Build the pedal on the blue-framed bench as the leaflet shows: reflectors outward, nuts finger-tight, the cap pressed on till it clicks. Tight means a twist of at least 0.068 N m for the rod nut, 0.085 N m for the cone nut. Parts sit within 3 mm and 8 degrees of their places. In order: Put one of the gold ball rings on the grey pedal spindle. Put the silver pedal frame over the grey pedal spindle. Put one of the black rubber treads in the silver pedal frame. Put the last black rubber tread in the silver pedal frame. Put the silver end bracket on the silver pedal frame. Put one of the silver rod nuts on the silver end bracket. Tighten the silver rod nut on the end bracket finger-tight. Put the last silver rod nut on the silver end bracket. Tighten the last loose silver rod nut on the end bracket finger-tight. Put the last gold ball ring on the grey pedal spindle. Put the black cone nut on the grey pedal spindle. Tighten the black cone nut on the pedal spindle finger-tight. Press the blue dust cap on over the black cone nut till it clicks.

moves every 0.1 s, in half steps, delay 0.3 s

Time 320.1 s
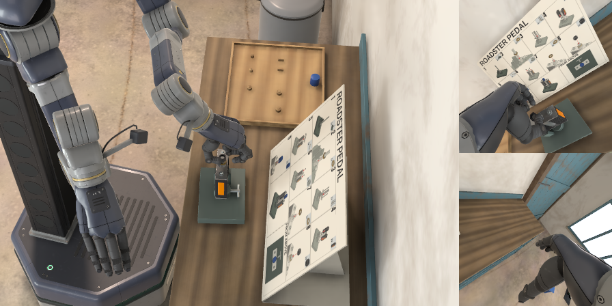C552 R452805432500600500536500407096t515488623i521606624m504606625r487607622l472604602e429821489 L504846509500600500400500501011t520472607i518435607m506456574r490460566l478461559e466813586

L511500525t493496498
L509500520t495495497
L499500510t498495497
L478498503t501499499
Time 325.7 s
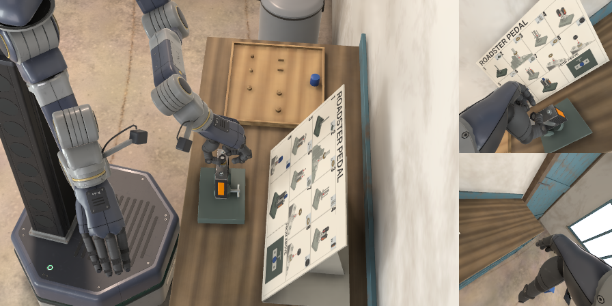C552 R452805432500600500536500407096t515488623i521606624m504606625r487607622l472604602e429821489 L503846509500600500400500502011t521473607i518436608m506456574r490460566l478461559e466814587

L511500523t494495497
L505500516t496495497
L488498507t499496497
L468498502t501500500
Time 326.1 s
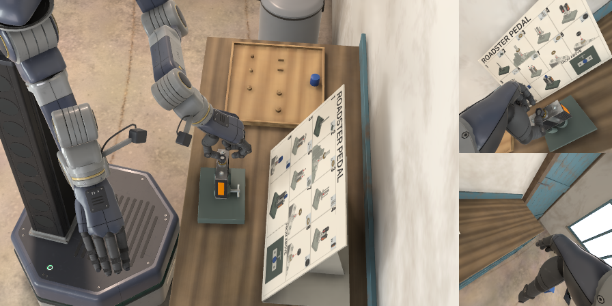C552 R452805433500600500536500407096t515488623i521606624m504606625r487607622l472604602e429821489 L504846513500600500400500501012t517473608i518435608m506456574r490460566l478461559e466815589

L458496498t503502501
L470496494
L485498491
L495498488
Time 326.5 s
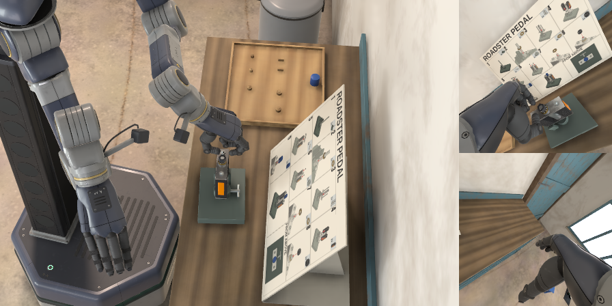C552 R452805433500600500536500407096t515488623i521606624m504606625r487607622l472604602e429821489 L499846514500600500400500501009t516470606i518435608m506456574r490460566l478461559e464817590

L497498484
L495498480i501503499
L493500480i501505498
L489500483
